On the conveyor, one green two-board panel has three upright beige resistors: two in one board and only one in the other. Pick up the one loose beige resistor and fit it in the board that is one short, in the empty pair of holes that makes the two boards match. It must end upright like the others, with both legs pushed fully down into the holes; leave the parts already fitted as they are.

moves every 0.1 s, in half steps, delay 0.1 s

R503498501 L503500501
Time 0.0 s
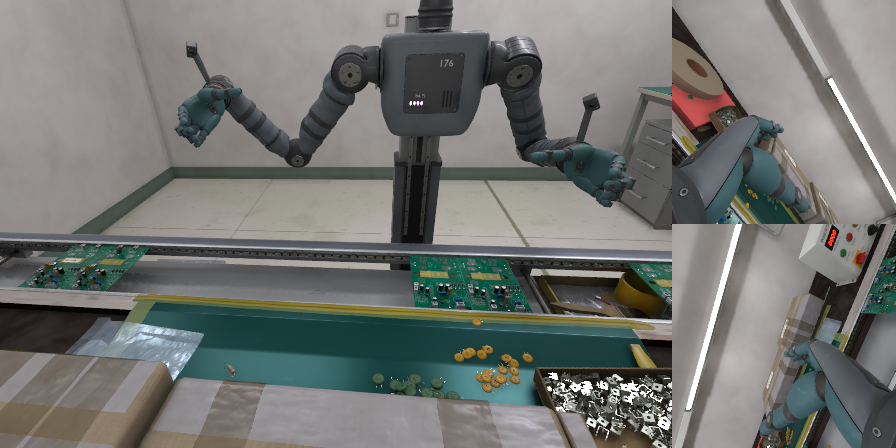C529 R440535420563490423430536438096t515488623i521606624m504606625r487607622l472604602e470580491 L590555381414486451450501587096t515512623i521394624m504394625r487393622l472396602e633582488

R503504501 L503506501e500506500
R503518501e500520500 L503520501e500520500
R501534504e500536500 L501534502e500534500
R501542504e500542500 L501542502e501540502
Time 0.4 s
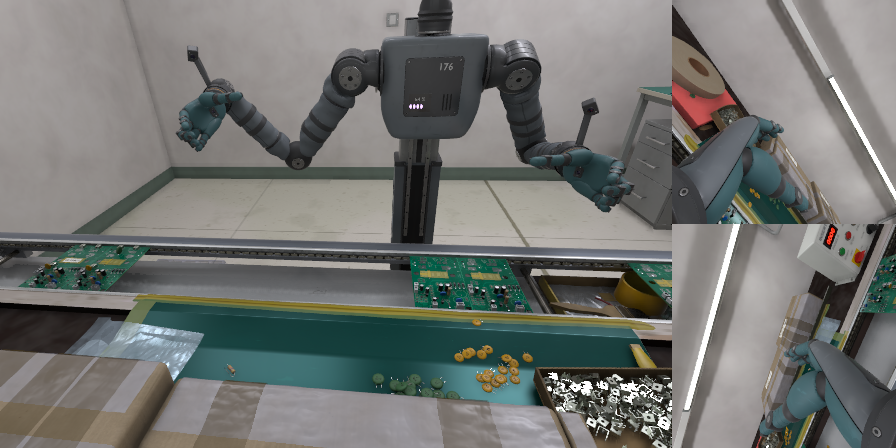C529 R440538420563490423430536438096t515488623i521606624m504606625r487607622l472604602e470582491 L590558381414486451450501587096t515512623i521394624m504394625r487393622l472396602e633584488

R503536501e498540501 L501538504e498542501
R503524501e497528499 L503524503e498530501
Re498510501 L503508501
hold
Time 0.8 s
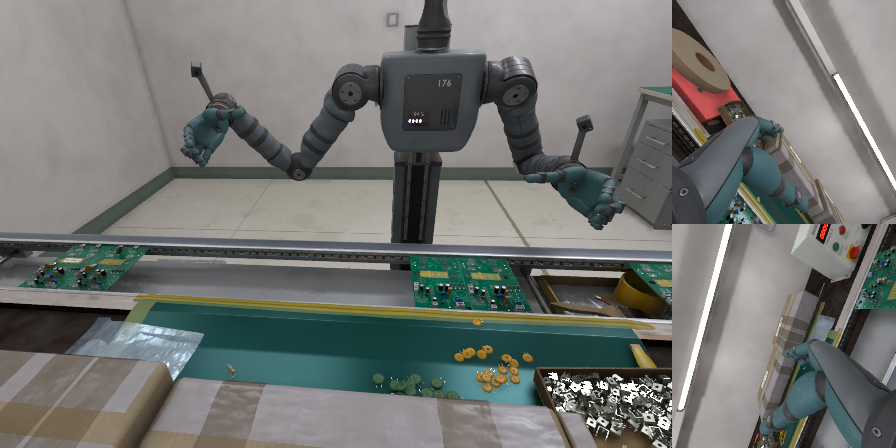C529 R440545420563490423430536438096t515488623i521606624m504606625r487607622l472604602e470590491 L590565381414486451450501587096t515512623i521394624m504394625r487393622l472396602e633592488

hold
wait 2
Ri499500500m500496500
Ri497500500m500476497r500484501l500495502
Ri496500500m501449480r500456492l502471507
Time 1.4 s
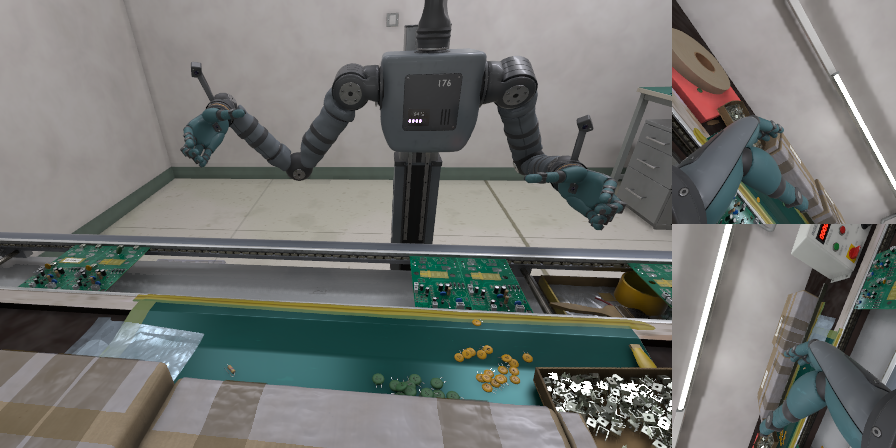C529 R440545420563490423430536438096t515488623i521606624m504606625r487607622l472604602e470590491 L590565381414486451450501587096t515512623i521394624m504394625r487393622l472396602e632592488

Ri495500500m502444456r502437465l506442492
Rm502464456r503451448l507441464
Rm501486472r503477456l505465455
Rr501496478l501492466
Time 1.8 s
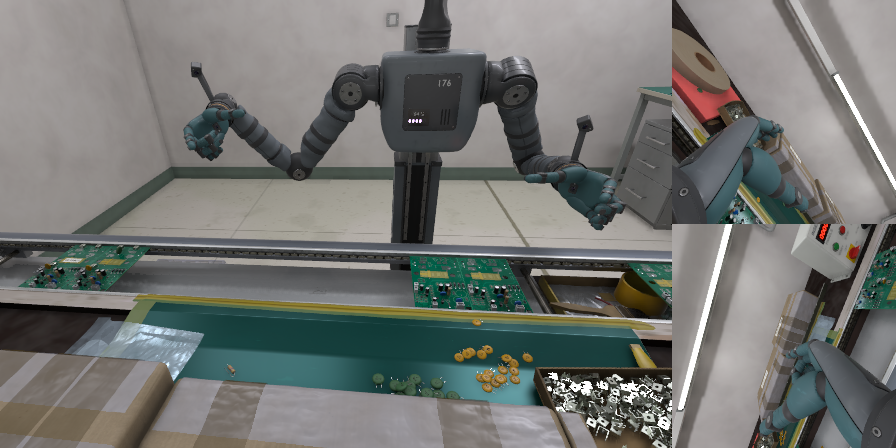C529 R440545420563490423430536438072t515488623i515605624m506545582r490541581l479540585e470590491 L590565381414486451450501587096t515512623i521394624m504394625r487393622l472396602e632592488

Rm500499495l500500485
Rr500500496l501500494
hold
Rr500500498
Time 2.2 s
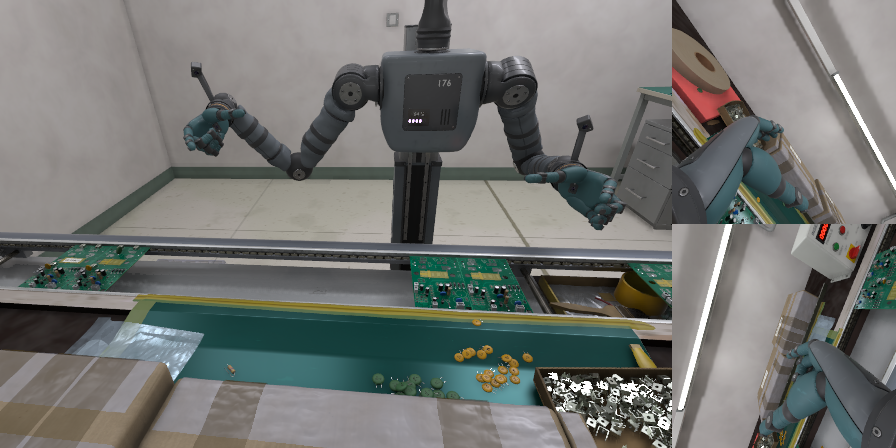C529 R440545420563490423430536438072t515488623i515605624m506544575r490540568l479539560e470590491 L590565381414486451450501587096t515512623i521394624m504394625r487393622l472396602e632592488

Rr500500499
hold
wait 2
R503500497505498509500t500502501i500492502
R503502491511496515500t500507502i500487502
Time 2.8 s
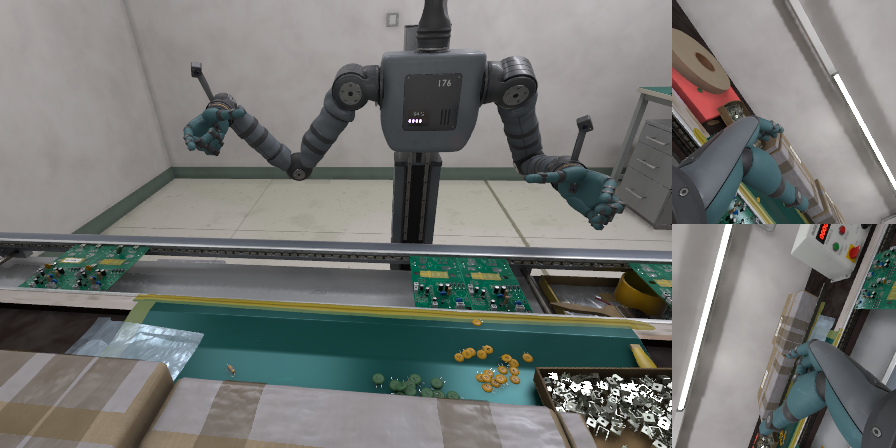C529 R440545420563490423430536438072t515488623i515605624m506544575r490540566l479539560e470590491 L590565381414486451450501587096t515512623i521394624m504394625r487393622l472396602e632592488

R504508475516494522500t500512501i500484497
R506514462520492527500t500513501i500488494
R508520455520492529500t500510500i500489487
R509524451523494530500i501489485
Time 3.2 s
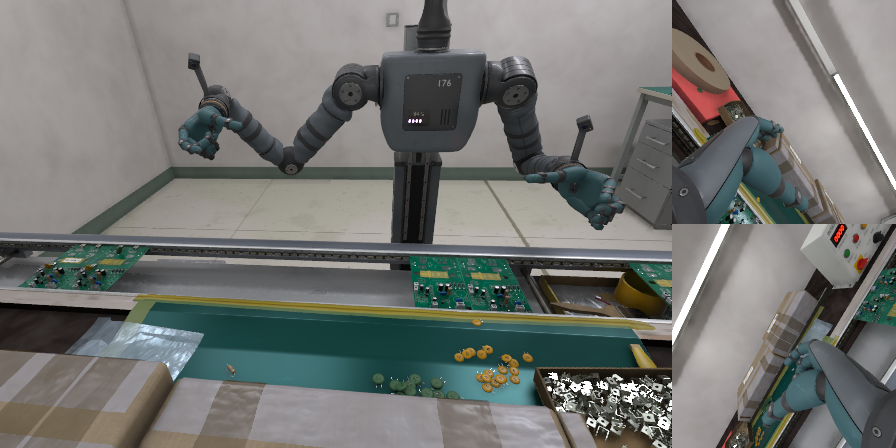C529 R441548413567512427428531439049t515501626i515586621m506544575r490540566l479539560e464586491 L590565381414486451450501587096t515512623i521394624m504394625r487393622l472396602e632592488

R511526446523494530500t500502497i501491488
R512526441520492529500t500505493i500497494
R511528439520492529500t501510486i500498499
R511530437520494529500t501511484i500499500
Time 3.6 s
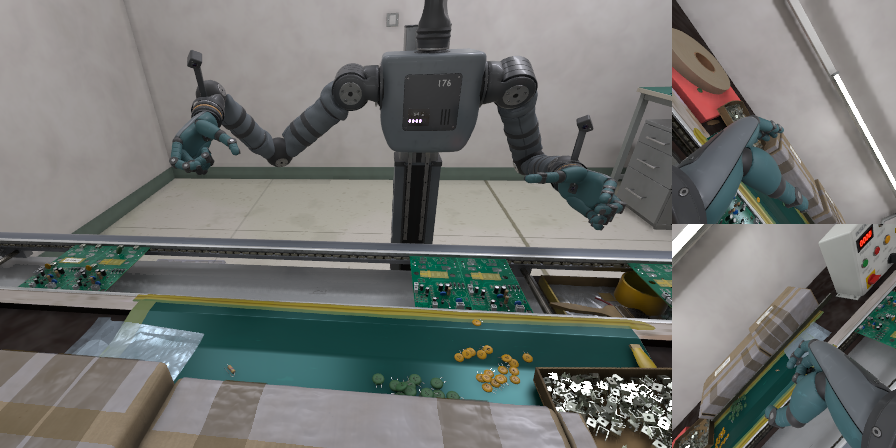C529 R443555401566538435425525439038t515507621i516577607m506544575r490540566l479539560e457579489 L590565381414486451450501587096t515512623i521394624m504394625r487393622l472396602e632592488

R512532437520494529500t500509489i500499500
R514532436520494529500t499503502i501494498m500500498r500501498l500500499
R514534434520494529500t499497502i500500501m500500499r500501500l499500500
R514534436520494527500t500499499i500500501
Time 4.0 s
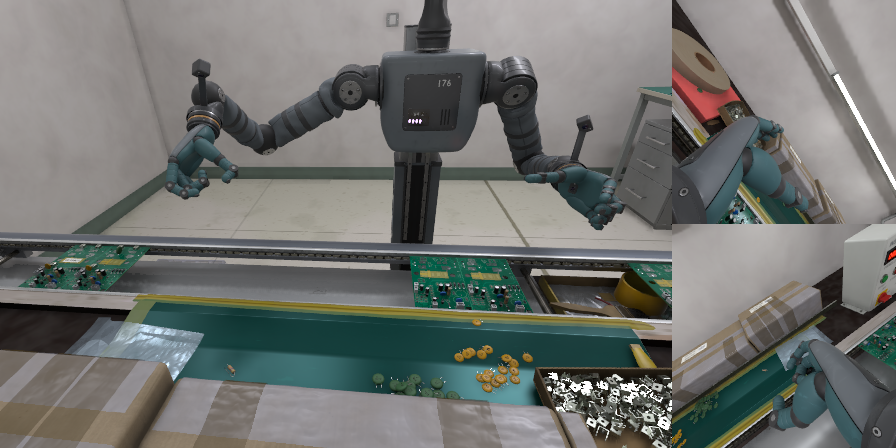C529 R445564387558562447424518438026t516517611i517573607m506544574r490540566l479539559e449568485 L590565381414486451450501587096t515512623i521394624m504394625r487393622l472396602e632592488

R513532445517494526500t501507495i501496499m500500499r500500499l500500499e475436462
R509528453514496523500t500499498i500501500m500500501r500499500l501500500e488466453
R508528455513496519500t501501497e503502440
R512534447516496522500t500499498r500500501e519530418
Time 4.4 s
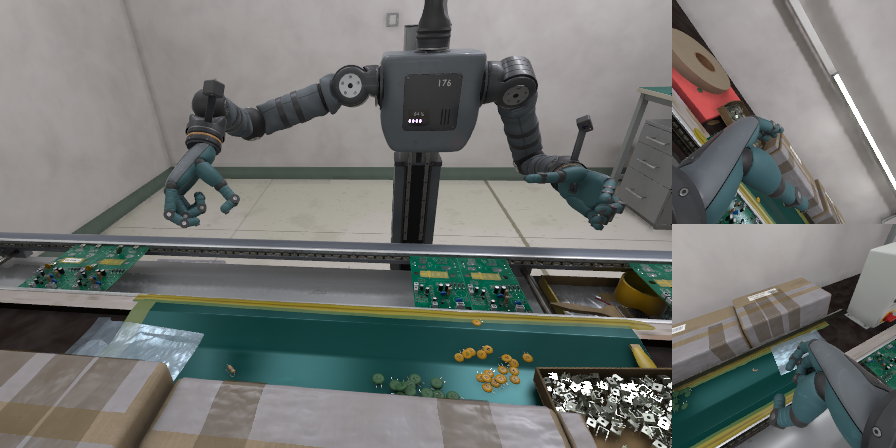C529 R446572375547578459424512437025t516518608i517572607m506544574r490540566l479539559e444556476 L590565381414486451450501587096t515512623i521394624m504394625r487393622l472396602e633592488

R516540435520494527500
R519544430520492529500
R517546433520492529500
R515542444517494526500
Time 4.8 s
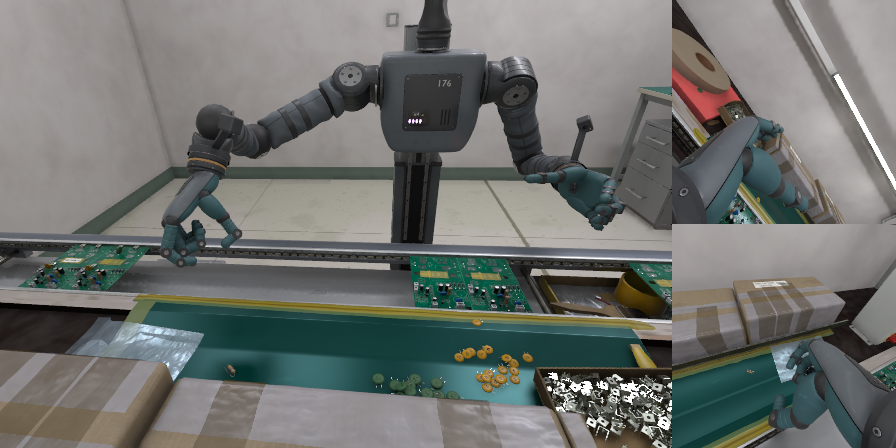C529 R449582362532591474425507434026t516518606i516575608m506544575r490540566l479539559e449561457 L590565381414486451450501587096t515512623i521394624m504394625r487393622l472396602e632592488

R511534456513496521500
R507526470510496516500
R506518481506498511500
R505510490502498506500
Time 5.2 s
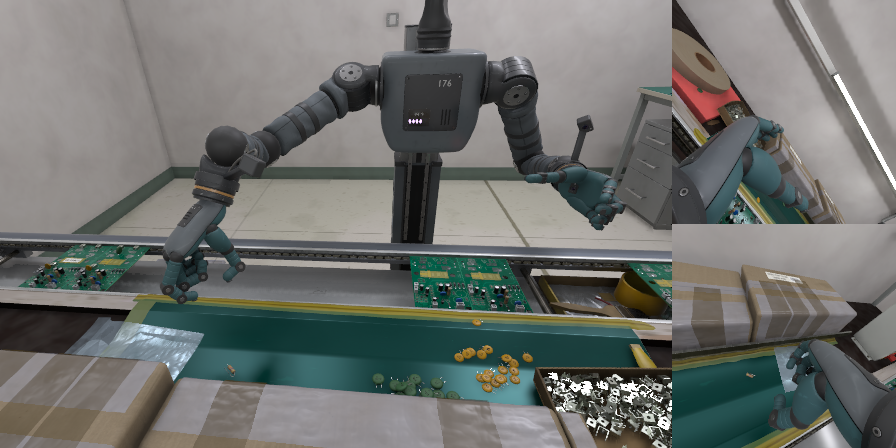C529 R450590353519597485427503432026t516518606i516575608m506544575r490540566l479539559e457562442 L590565381414486451450501587096t515512623i521394624m504394625r487393622l472396602e633592488

R503502497501500502500
hold
hold
R501500504
hold
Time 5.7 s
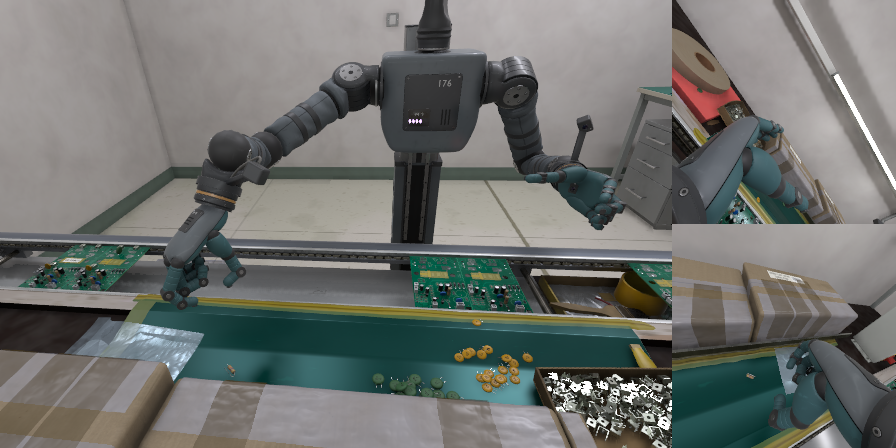C529 R450590352518597485427503432026t516518606i516575608m506544575r490540566l479539559e458562441 L590565381414486451450501587096t515512623i521394624m504394625r487393622l472396602e633592488

R502502499501500502500t501504500i501495500
R504508494504498505500t501510500i501489500
R506516485507498508500t501511500
R507528477508498512500i500495500
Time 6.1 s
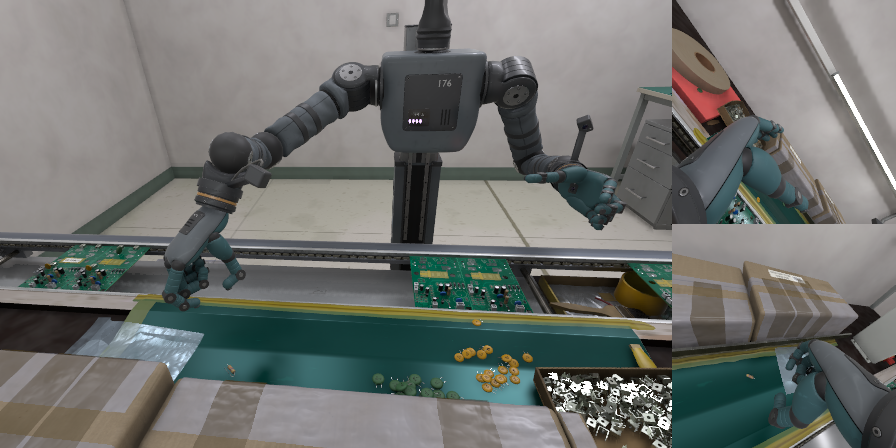C529 R450591351516598486427503431020t517522606i517570608m506544575r490540566l479539559e458562440 L590565381414486451450501587096t515512623i521394624m504394625r487393622l472396602e633592488

R509538472510498516500t500498500i500499499
R509542472510498516500t500501498i501492496m500500498r500500498l500500499
R508538474509498514500t500497500i500498500m501500500r499500500l500500501
R506534481508500510500t500502500m500500501
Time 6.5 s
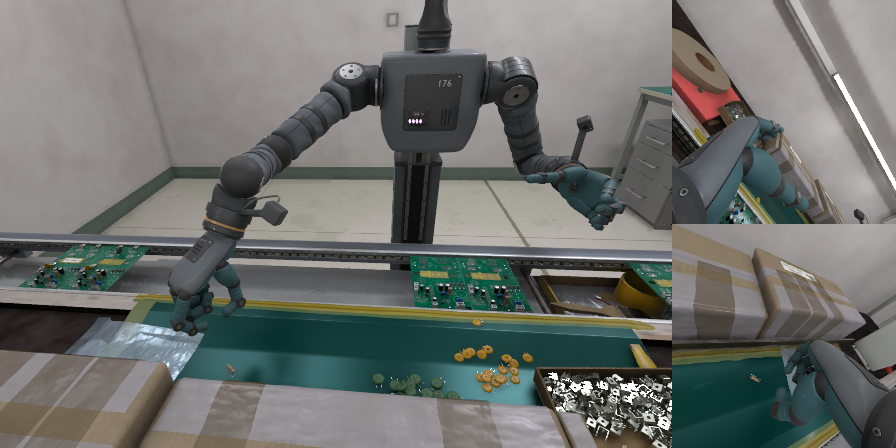C529 R451599345506600494428500430012t517527606i518564607m506544574r490540566l479539559e465562433 L590565381414486451450501587096t515512623i521394624m504394625r487393622l472396602e632592488

R505526490505500509500t500503500i500499501m500500501l500501500
R503518495504500505500t501510497i502491496m500500497r500500497l500500498
R501512497501500504500t500501500i500501500m500500499r501500500l500500499
Rt500499501m500500501l500500501
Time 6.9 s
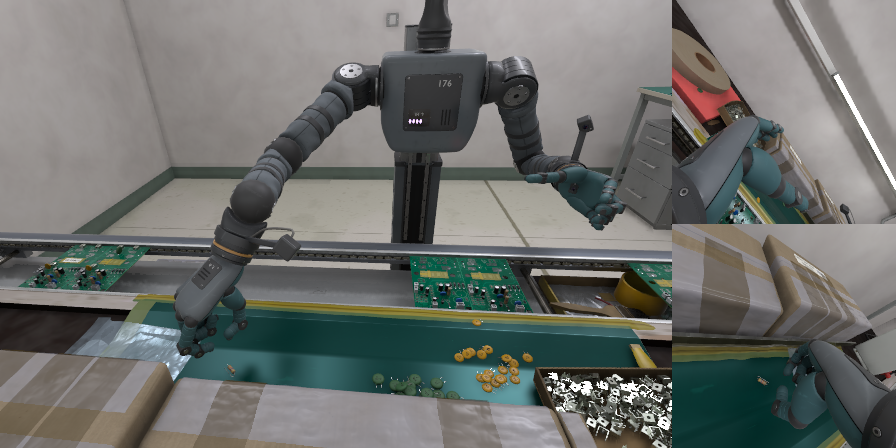C529 R452606342500600499429500430005t517531605i518560607m506543574r490540566l479539559e470562428 L590565381414486451450501587096t515512623i521394624m504394625r487393622l472396602e633592488

hold
Rm500500501r500500501
hold
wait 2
R502498506
